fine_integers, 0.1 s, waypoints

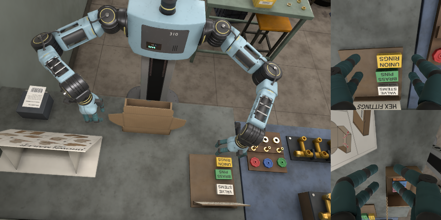R 432 -250 184, -2 17 -98, -100 0 2, 26, tips 18 -21 131, 19 21 131, -19 21 131, -19 -21 131. L 524 334 115, -1 -2 -100, 4 100 -2, 88, tips 19 52 131, 19 -52 131, -19 -52 131, -19 52 131. Base. Camera 832 -50 1062, -45 9 -89, -4 99 12
43168,-25029,18434,-21354,21404,2058,2585,1847,-2095,13070,1857,2111,13098,-1857,2089,13129,-1857,-2110,13127,52397,33442,11451,-564,-31307,295,8821,1887,5233,13134,1857,-5208,13083,-1857,-5186,13080,-1857,5194,13106,0,0,0

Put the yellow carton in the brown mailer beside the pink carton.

43155,-25109,18413,-21200,21432,2144,2526,1847,-2117,13063,1857,2188,13033,-1857,2162,13142,-1857,-2126,13142,54961,34225,8481,184,-31427,12,8837,1843,5213,13118,1857,-5216,13076,-1857,-5188,13039,-1857,5254,13144,19,1,0
